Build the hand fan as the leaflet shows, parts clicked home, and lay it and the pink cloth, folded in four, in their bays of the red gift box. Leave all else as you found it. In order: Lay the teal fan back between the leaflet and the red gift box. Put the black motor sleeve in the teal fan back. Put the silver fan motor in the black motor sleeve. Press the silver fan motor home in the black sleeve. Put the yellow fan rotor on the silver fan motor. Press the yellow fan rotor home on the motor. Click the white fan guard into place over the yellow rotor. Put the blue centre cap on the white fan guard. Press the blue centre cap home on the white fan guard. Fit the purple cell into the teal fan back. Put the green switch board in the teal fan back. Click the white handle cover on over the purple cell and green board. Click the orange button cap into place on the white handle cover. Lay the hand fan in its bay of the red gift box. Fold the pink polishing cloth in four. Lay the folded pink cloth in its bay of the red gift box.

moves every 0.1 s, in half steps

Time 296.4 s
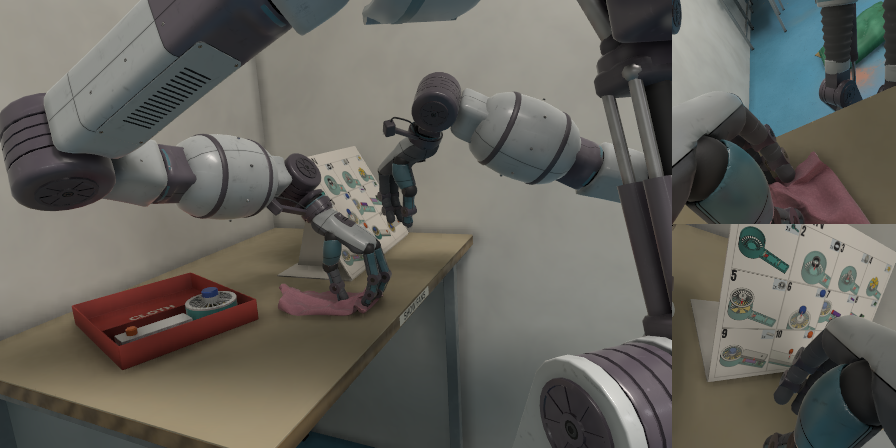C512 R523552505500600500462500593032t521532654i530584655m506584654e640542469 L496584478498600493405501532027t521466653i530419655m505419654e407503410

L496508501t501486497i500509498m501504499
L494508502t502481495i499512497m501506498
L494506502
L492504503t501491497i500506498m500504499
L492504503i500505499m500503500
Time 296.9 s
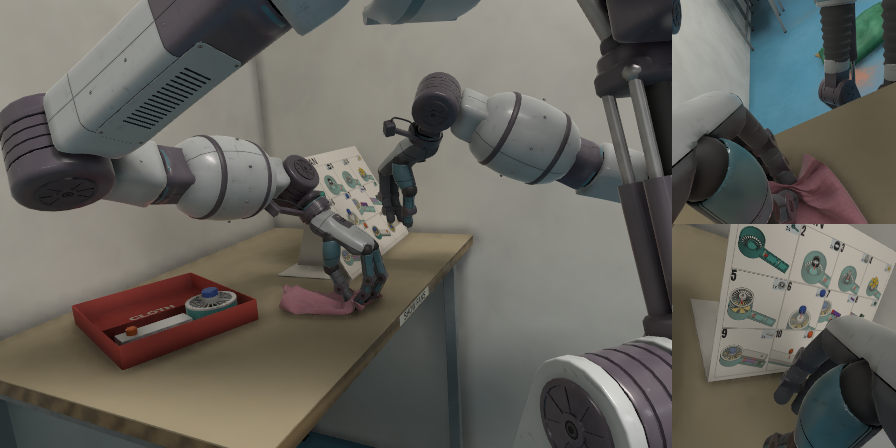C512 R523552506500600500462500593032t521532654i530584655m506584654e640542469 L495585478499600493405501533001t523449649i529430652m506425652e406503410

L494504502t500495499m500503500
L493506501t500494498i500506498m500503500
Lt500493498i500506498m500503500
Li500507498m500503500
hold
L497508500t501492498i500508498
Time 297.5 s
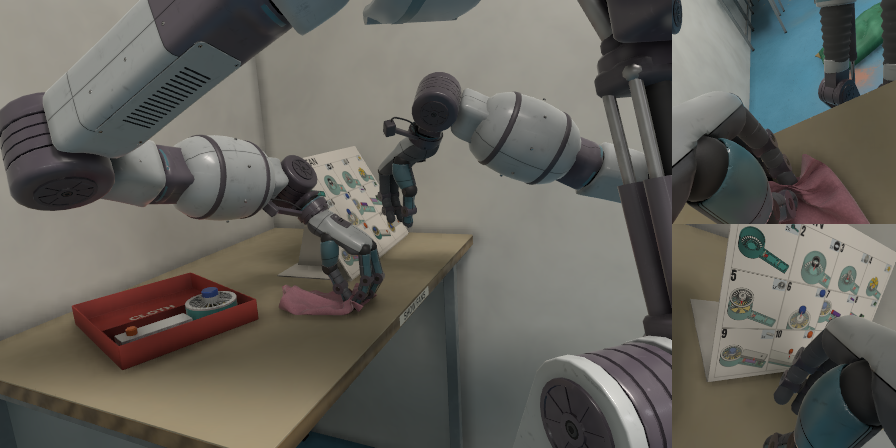C512 R523552505500600500462500593032t521532654i530584655m506584654e640542469 L495585478499600493405501533000t523449650i530430653m506428653e406503410

Lm500503500
hold
Lt500491497i500509497m500503499
Lt500490497m500503499
hold
L497508500i499509497m500503499
hold
Lt501490496i499510497
L498500501500500500500i500509497
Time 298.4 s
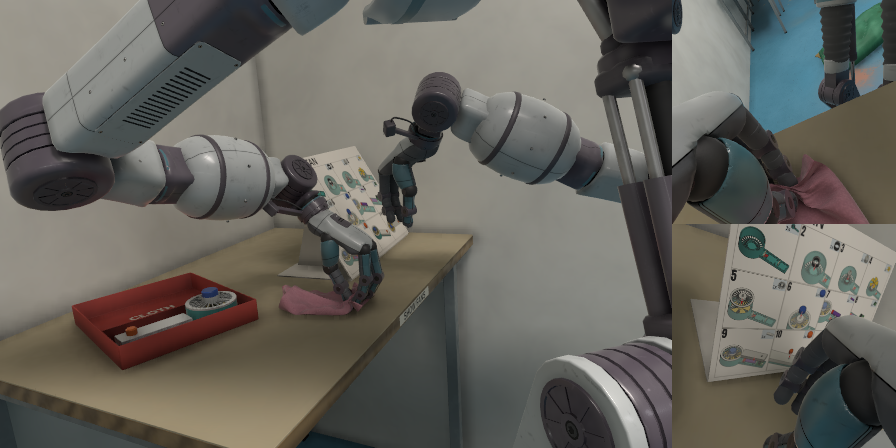C512 R523552505500600500462500593032t521532654i530584655m506584654e640542469 L495584478499600493405501532000t522449651i530431654m506430653e406503410

L498498501t501491497
L497494500t501492497i500508497m500502500
hold
L500496500
L500496500t501492498
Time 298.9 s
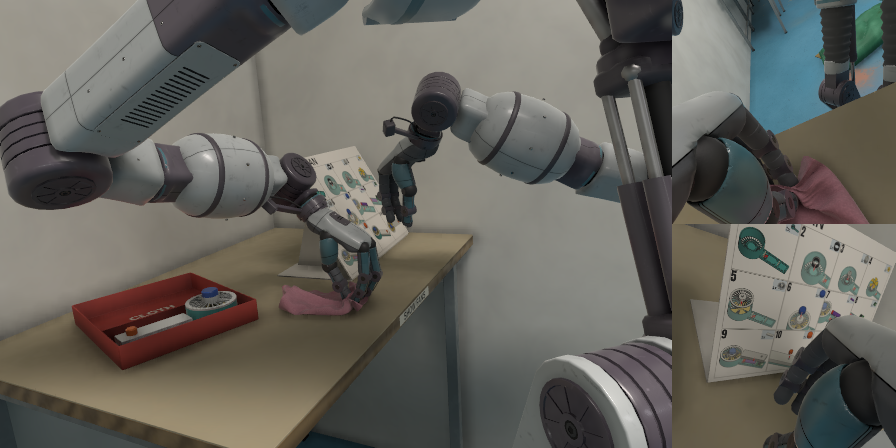C512 R523552506500600500462500593032t521532654i530584655m506584654e640542469 L494583478499600493405501532000t522449651i530431654m506431653e406503410

L500496500t501493498i499507498
L500494500
L500492500i499508498m500502500
L496484501503500500500t501492497
L493478501i500508497
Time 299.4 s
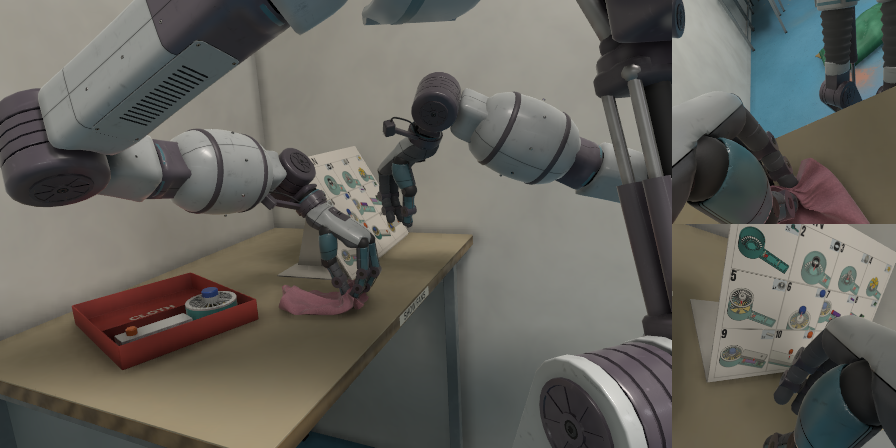C512 R523552506500600500462500593032t521532654i530584655m506584654e640542469 L494581479499600494405501533000t522449651i529431654m506432653e405502409

L488470501504500499500t501491497i500508497m500502499
L487464503506500498500
L485462504506500498500
L487464503506500498500
L490474503504500499500
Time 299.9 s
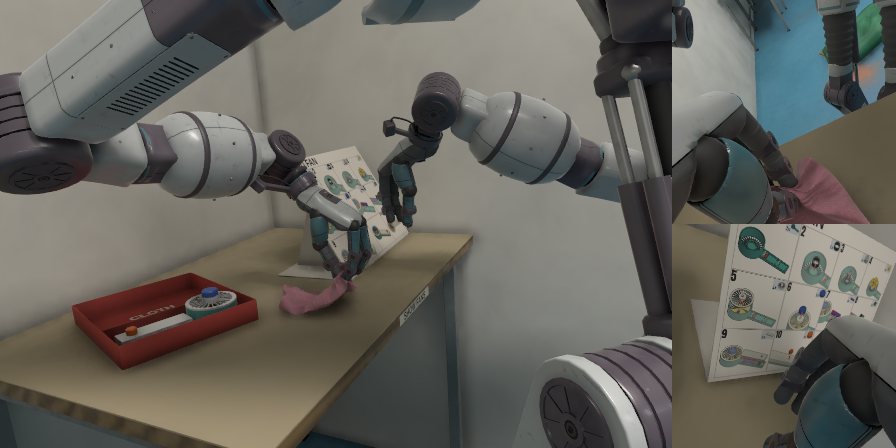C512 R523552506500600500462500593032t521532654i530584655m506584654e640542469 L491572479500600499405500533000t522449651i530431654m506432653e402497406

L494482502
L496492501
hold
L500500500
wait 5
L494504502
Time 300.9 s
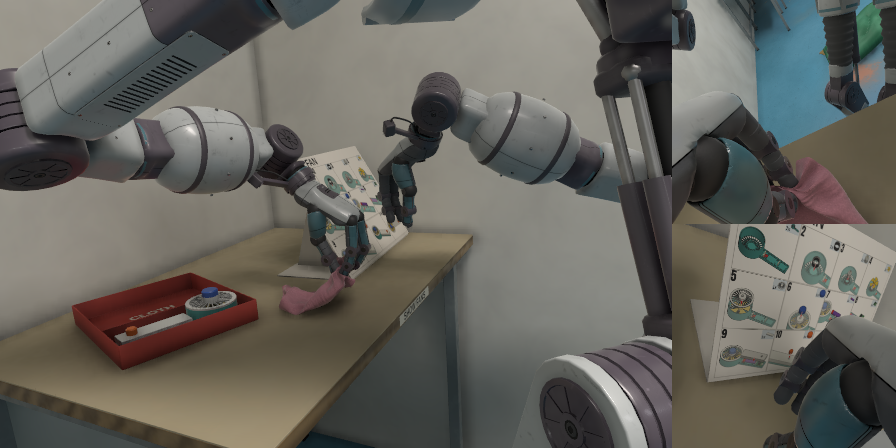C512 R523552506500600500462500593032t521532654i530584655m506584654e640542469 L490570480500600500405500532000t522449651i530431654m506432653e402496405

L487508505
L474508513503500500500
L462508517
L454508519
L451512518e496490498
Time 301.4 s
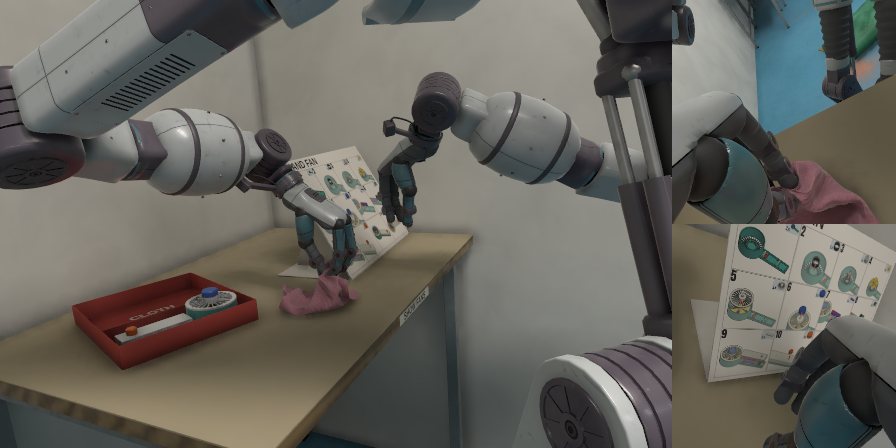C512 R523552506500600500462500593032t521532654i530584655m506584654e640542469 L483572483500600501405500532000t522449651i530431654m506432653e401495404

L454516519e496492501
L458522518
L464528513
L470526511
L476526509
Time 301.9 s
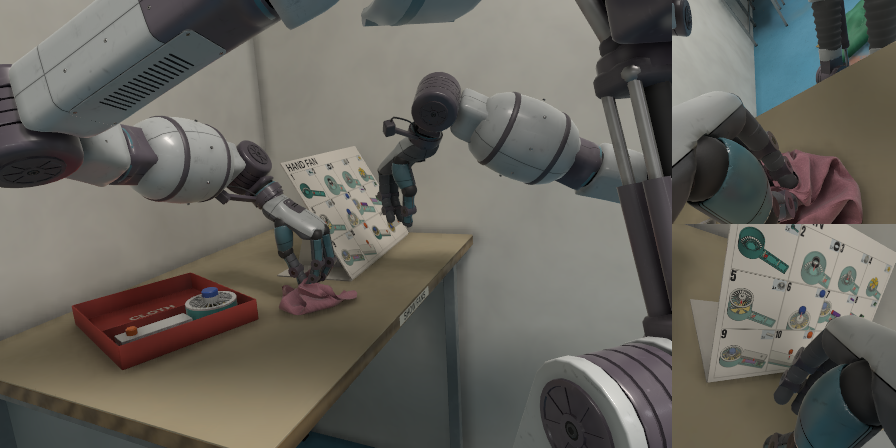C512 R523552506500600500462500593032t521532654i530584655m506584654e639542469 L473578487500600501405500533000t522449651i530431654m506432653e401495404

L481524508
L487516505
L491510505
L497506502
hold
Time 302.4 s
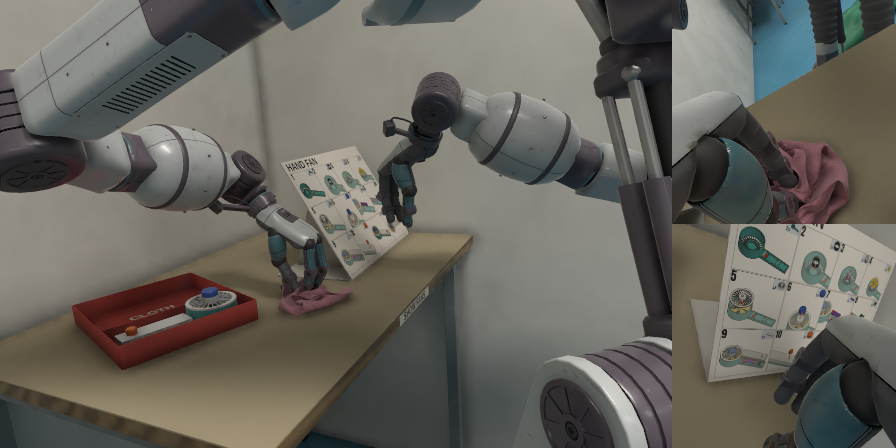C512 R523552506500600500462500593032t521532654i530584655m506584654e639543469 L469582488500600501405500533000t522449651i530431654m506432653e401496404

hold
hold
hold
L502492499
L506484498
L516472495
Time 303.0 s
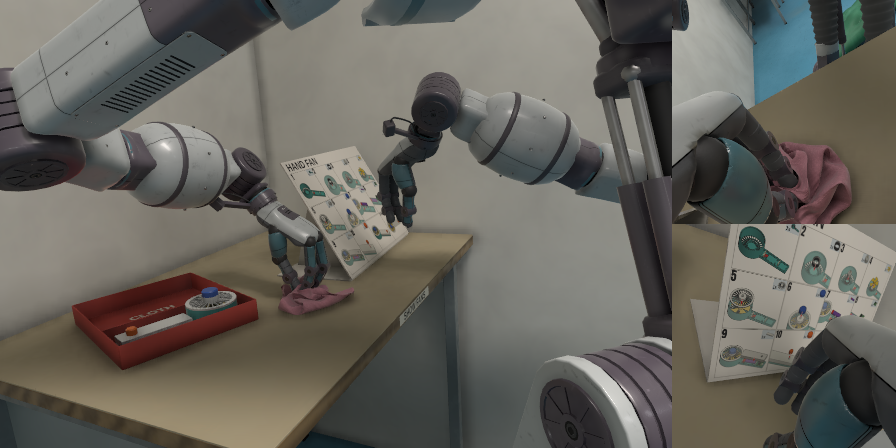C512 R523552506500600500462500593032t521532654i530584655m506584654e639543469 L470580488500600501405500532000t522449651i530431654m506432653e401496404

L525466490
L533464487
L540466484
L549476482
L554486481e502500506
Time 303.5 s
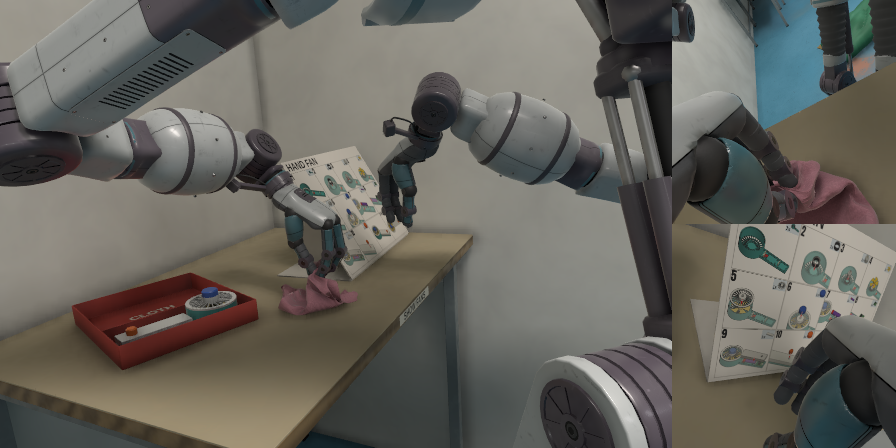C512 R523552506500600500462500593032t521532654i530584655m506584654e639542469 L480572484500600501405499532000t522449651i530431654m506432653e400494404

L557498478e506504508
L554506478e507510509
L552516479
L548522480
L546520484
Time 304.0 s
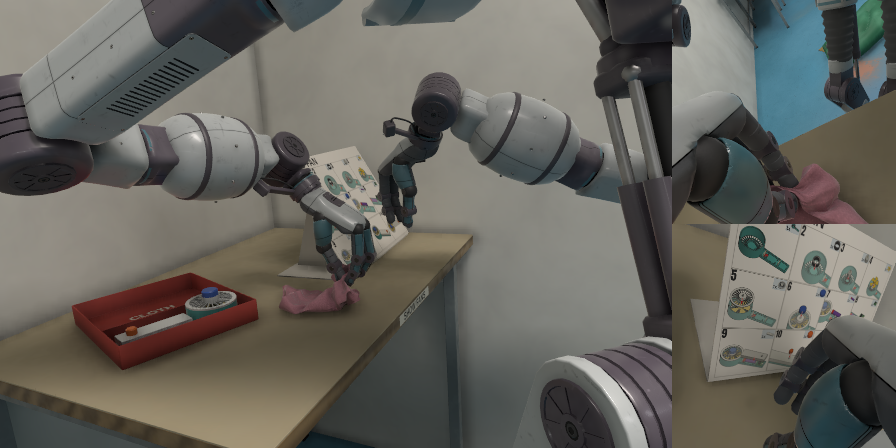C512 R523552506500600500462500593032t521532654i530584655m506584654e640543469 L493574479500600501405499533000t522449651i530431654m506432653e402497406

L542520485
L536522487
L525520490
L512520496
L500520500
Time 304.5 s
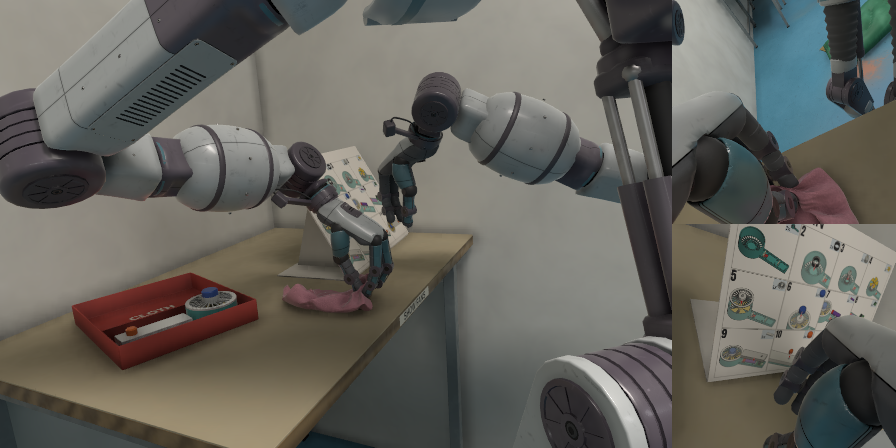C512 R523552506500600500462500593032t521532654i530584655m506584654e639542469 L500580477500600501405499532000t522449651i530431654m506432653e405502407

L496516501
L496510501
hold
L498502501
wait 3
Lt501493498i500506498m500499500
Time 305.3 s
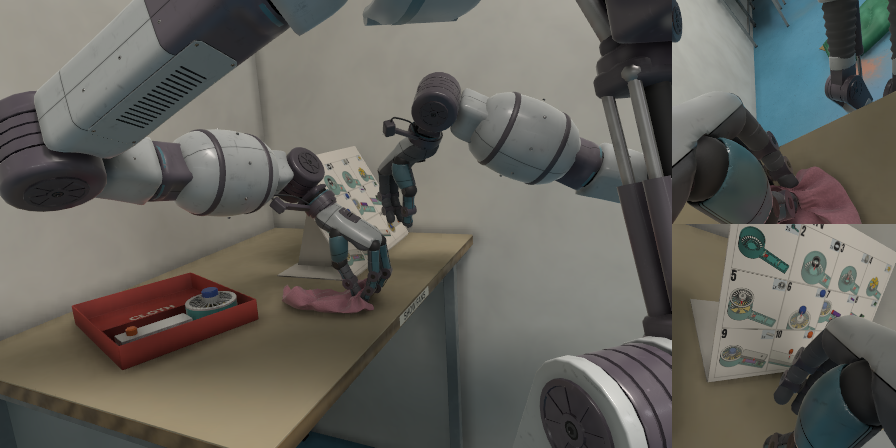C512 R523552506500600500462500593032t521532654i530584655m506584654e640542469 L499582477500600501405500533000t522449651i530431654m506432653e405503407

Lt500503500i500498499m500494501
Lt500513501i500490500m500488501
Lt500517502i500487501m500487502
Li500489501m500492501
hold
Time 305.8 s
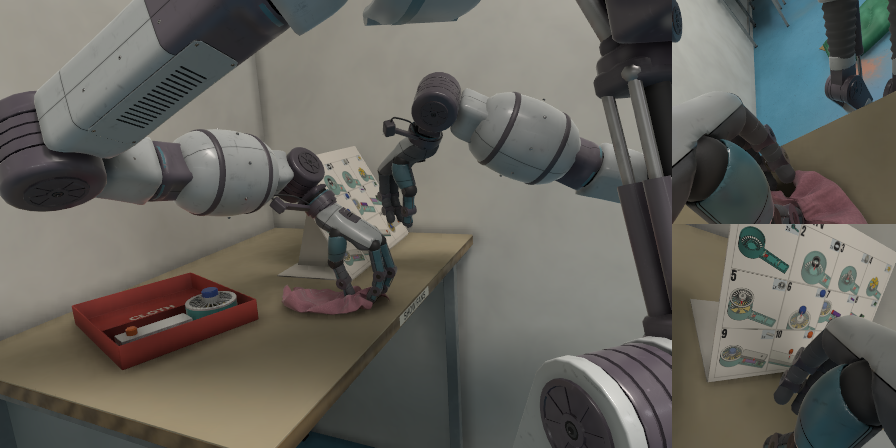C512 R523552506500600500462500593032t521532654i530584655m506584654e640542469 L499582477500600501405500533026t521465653i530419655m506418655e405503407

hold
hold
L500498500t500502500i500498500m500498500
L499492498t500506500i500495500m500494500
L497484500t500507500i500494500m500493500
L496474501
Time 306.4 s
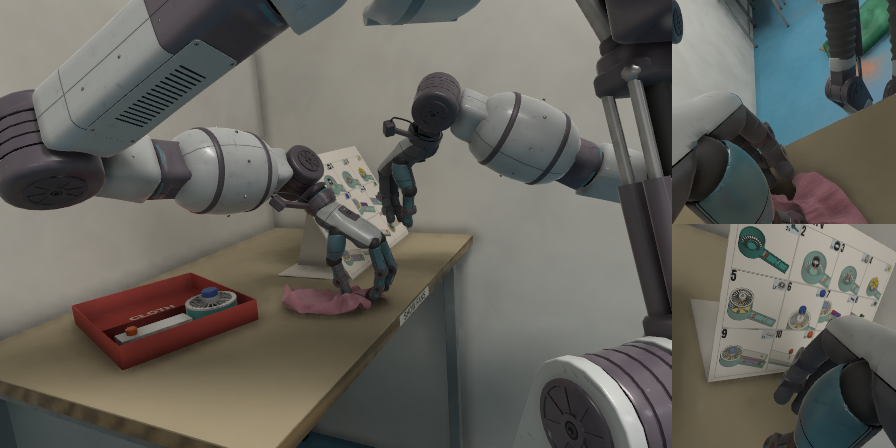C512 R523552506500600500462500593032t521532654i530584655m506584654e640542469 L499580477500600501405500533037t521471653i530413654m506413655e405502407

L491468502497500500500
L487464503i500499500
L478466504t500502500i500498500m500498500
L468472505t500506500i500494500m500495500
L459478506t500509500i500491500m500492500e486472488
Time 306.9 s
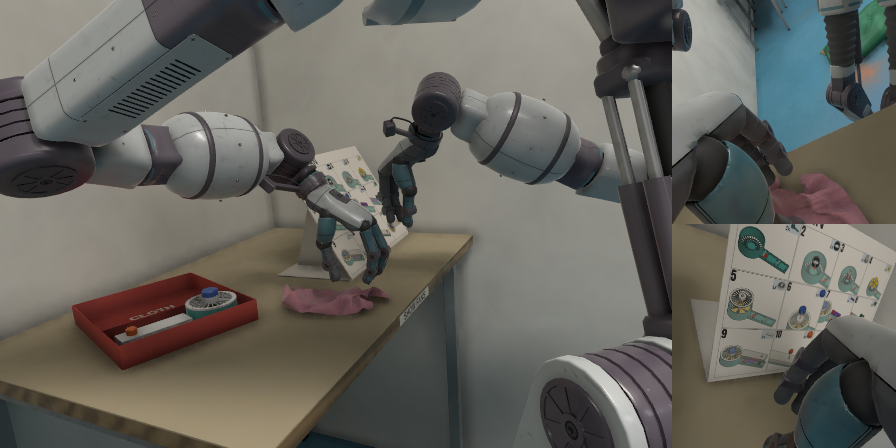C512 R523552506500600500462500593032t521532654i530584655m506584654e640542469 L495573477500600500405500533044t521474653i530410654m506410655e402498406

L455480507t500511500i500490500m500490500
L453482509t500511500i500490500m500489500
L459488506t500509500i500492500m500491500
L468490508t500505500
L478490504
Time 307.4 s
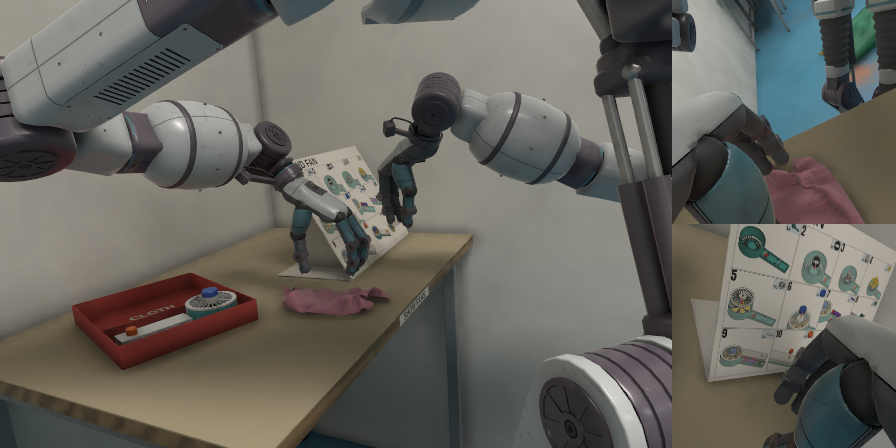C512 R523552506500600500462500593032t521532654i530584655m506584654e640542469 L484568479500600500405500532075t521490653i530395655m506394655e399492402

L488496501
hold
hold
L500500500
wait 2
L502508496
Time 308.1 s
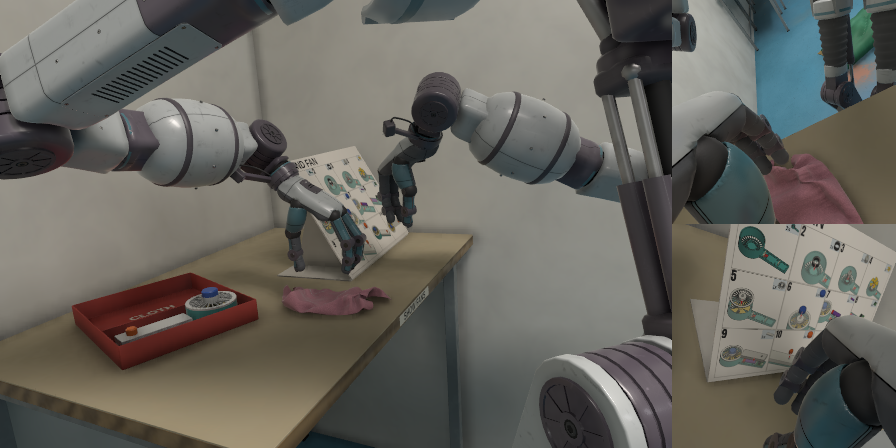C512 R523552506500600500462500593032t521532654i530584655m506584654e640542469 L482567480500600500405500532076t521490653i530394655m506394655e399492402

L503518495499500498500
L505532491496500498500
L505542491495500497500
L505548491
L503550495498500497500
